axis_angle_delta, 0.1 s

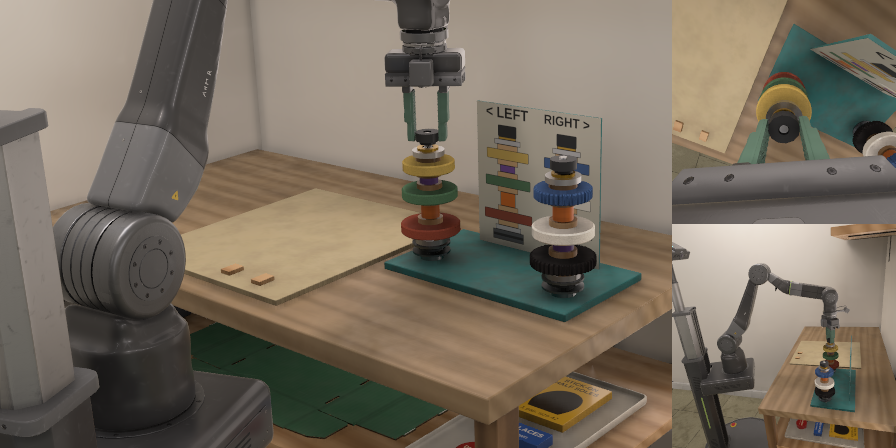R 604 -193 209, 0 0 -100, 16 -99 0, 35. Base. Camera -926 -705 617, 87 38 -32, 38 -92 -6

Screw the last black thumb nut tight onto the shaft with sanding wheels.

position: 0.0 0.1 0.0; rotation: -0.02 -0.05 -1.00 9.0; gripper: 5.0
base: 0.0 0.0 0.0
